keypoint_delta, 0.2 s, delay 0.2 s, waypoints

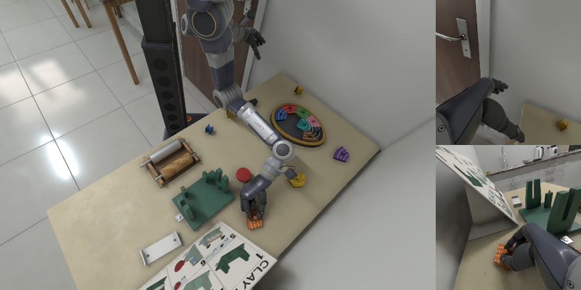R 156 696 133, 12 67 -73, -99 0 -15, 4, tips 16 31 125, 16 57 126, 6 43 73, -10 40 65, -22 39 59. L 224 574 840, 70 69 -19, -26 0 -97, 96, tips 15 12 123, 21 -106 124, 4 -106 125, -13 -107 122, -28 -104 102. Base. Camera 1522, 5 87 50, 100 -5 0

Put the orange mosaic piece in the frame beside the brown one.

R500494501496500500505500501t499504500i501496499m500500497r500500498l501500499 L501499501496501499499501498t500500500i500500500m500500500 B500500500
